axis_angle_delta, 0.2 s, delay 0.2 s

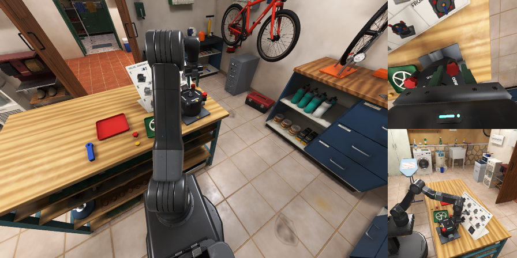R 621 -300 157, 0 0 -100, -3 -100 0, 44. Base. Camera -94 -30 586, 62 -24 -74, -36 -93 0

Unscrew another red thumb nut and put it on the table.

position: 0.0 0.0 0.1; rotation: -0.29 -0.96 0.00 0.5; gripper: 0.4
base: 0.0 0.0 0.0
